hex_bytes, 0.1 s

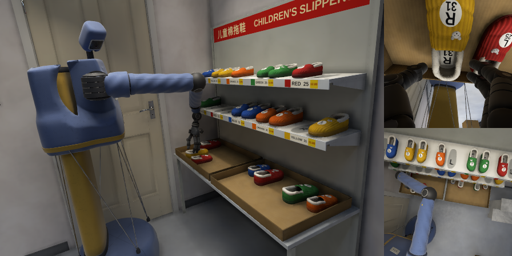R -61 640 1783, -24 96 -15, 50 -1 -87, 89, tips 0 -57 176, 15 55 178, -15 55 178. Base. Camera 729, -2 26 97, 100 9 0

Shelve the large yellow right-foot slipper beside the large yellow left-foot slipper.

81A7EF88F800800800679800800800800800800800800800800800800
